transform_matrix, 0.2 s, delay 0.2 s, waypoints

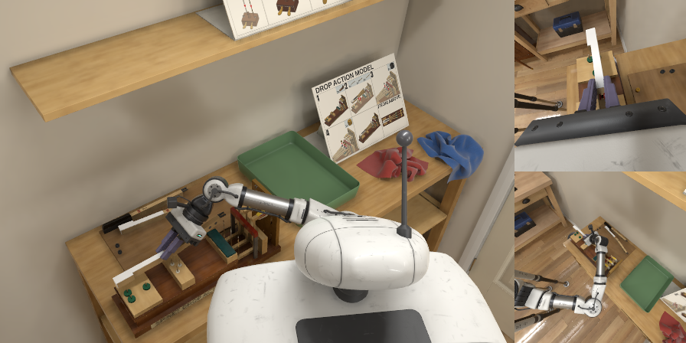R 610 344 1016, -40 68 -62, 86 51 0, 15. Base. Camera -241 192 2093, 73 -9 -68, -11 -99 1
matrix: -0.314 0.862 -0.397 0.610 0.529 0.507 0.681 0.344 0.789 0.004 -0.615 1.016; gripper: 0.015
base: 0.000 0.000 0.000

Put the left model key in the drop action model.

matrix: -0.313 0.862 -0.400 0.610 0.531 0.508 0.678 0.343 0.787 0.000 -0.616 1.011; gripper: 0.000
